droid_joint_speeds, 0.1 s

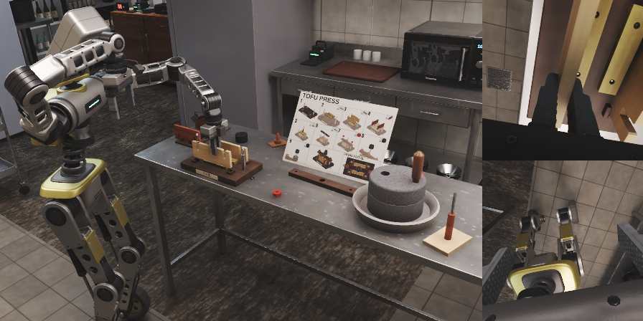R joints 150 42 -109 112 -42 97 -115, 302 -157 1261, 0 0 -100, 0 -100 0, 110. L joints 95 34 -107 86 -85 76 22, 500 172 960, 0 0 -100, 47 88 0, 11. Torso joints 465. Base. Camera 961 -1462 1760, -19 87 -45, 98 19 -6

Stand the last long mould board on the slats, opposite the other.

[0.00, 0.00, 0.00, 0.00, 0.00, 0.00, 0.00, 0.00, -0.04, 0.00, -0.02, 0.00, -0.03, -0.05, 0.02, 1.00, 0.000, 0.000, 0.000, 0.00]
